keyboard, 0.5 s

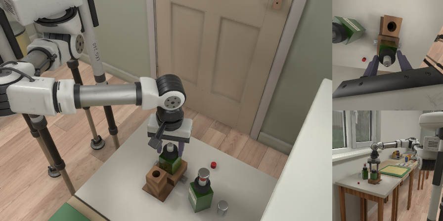R 4 661 479, 0 100 0, -98 0 20, 50. Base. Camera 780, -1 72 69, 100 1 0

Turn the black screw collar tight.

> a1 q56
